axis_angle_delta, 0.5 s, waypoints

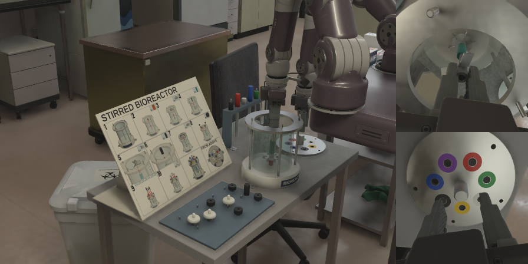R 389 -285 80, 0 0 -100, 30 -95 0, 45. L 349 -17 187, 0 0 -100, 62 -79 1, 14. Base. Camera -407 1241 782, 59 -70 -40, -76 -65 0

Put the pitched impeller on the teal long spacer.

right position: 0.1 0.1 0.0; rotation: -0.99 0.11 0.00 0.1
left position: 0.0 0.0 -3.4; gripper: 0.9
base: 0.0 0.0 0.0
